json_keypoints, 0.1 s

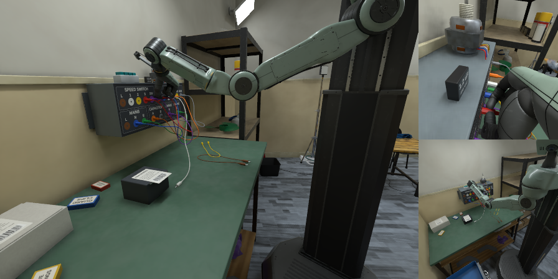R 356 -715 1112, 6 -47 -88, -97 -24 6, 0, tips 19 44 128, 24 68 132, 8 54 76, -13 51 67. Base. Camera 868 90 1173, -69 -67 -28, -69 73 -3
{"arm": {"points": [348.9, -658.6, 1217.6, 365.8, -712.8, 1111.4, 346.5, -717.6, 1112.6], "thumb": [18.7, 44.3, 128.3], "index": [24.4, 67.7, 131.6], "middle": [8.4, 53.6, 75.6], "ring": [-13.4, 51.3, 67.4]}, "base": [0.0, 0.0, 0.000]}

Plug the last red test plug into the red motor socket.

{"arm": {"points": [354.4, -669.6, 1214.6, 370.0, -723.7, 1108.2, 350.5, -728.3, 1109.6], "thumb": [26.6, 67.8, 113.6], "index": [30.6, 43.2, 113.8], "middle": [8.3, 54.1, 76.4], "ring": [-13.4, 51.4, 67.4]}, "base": [0.1, 0.0, 0.000]}
